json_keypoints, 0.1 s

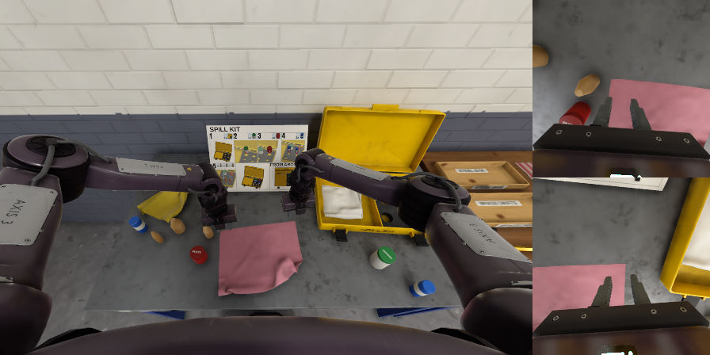R 516 -111 82, 0 0 -100, 18 -98 0, 32. L 461 158 82, 0 0 -100, 17 -99 0, 32. Base. Head 0 52. Camera 134 0 797, 62 0 -79, 0 -100 0
{"right": {"points": [516.4, -111.1, 202.3, 511.6, -85.9, 82.2, 520.8, -137.0, 82.4]}, "left": {"points": [460.7, 157.5, 202.4, 464.9, 132.1, 82.4, 456.2, 183.0, 82.4]}, "base": [0.0, 0.0, 0.000], "head": [0.000, 0.899]}

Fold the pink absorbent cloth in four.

{"right": {"points": [513.7, -111.7, 190.5, 509.1, -86.6, 70.5, 517.8, -137.7, 70.6]}, "left": {"points": [461.6, 154.5, 198.7, 465.9, 129.2, 78.7, 457.2, 180.0, 78.7]}, "base": [-0.1, 0.1, 0.000]}
